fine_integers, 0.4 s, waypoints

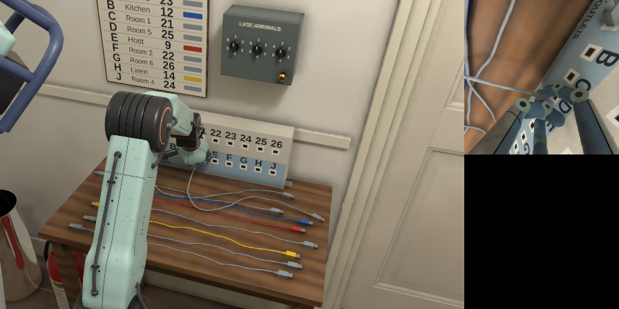R 601 37 64, 50 2 -86, 86 1 50, 18, tips 0 25 109, 13 3 142, -13 3 143. Base. Camera -409 -289 843, 80 17 -57, 24 -97 6
60074,3702,6406,19176,19482,5427,1845,0,2549,10910,1279,340,14239,-1266,276,14278,0,0,0

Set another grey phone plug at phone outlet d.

60414,3824,6403,19066,19479,5199,393,0,2545,10912,-264,160,13536,196,34,13550,15,1,0
